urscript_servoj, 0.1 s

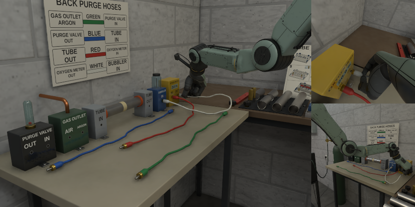R joints 15 30 64 -19 -66 79, 757 -215 892, 34 22 -91, 16 -97 -18, 0, tips 22 46 128, 25 65 130, 8 52 80, -13 50 71. Torso joints 747. Base. Camera -21 832 1207, 66 -71 -25, -73 -68 -1
servoj([0.2581, 0.5283, 1.1097, -0.3335, -1.1549, 1.3720])
rq_move(255)
set_thumb([0.022, 0.046, 0.128])
set_index([0.025, 0.065, 0.130])
set_middle([0.008, 0.052, 0.080])
set_ring([-0.013, 0.050, 0.071])
set_torso([0.747])
set_base([0.000, 0.000, 0.0000])

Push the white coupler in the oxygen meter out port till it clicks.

servoj([0.2514, 0.5523, 1.0724, -0.3385, -1.1436, 1.3809])
set_thumb([0.025, 0.065, 0.117])
set_index([0.029, 0.046, 0.118])
set_middle([0.008, 0.052, 0.077])
set_ring([-0.013, 0.051, 0.068])
set_base([0.000, 0.000, -0.0002])
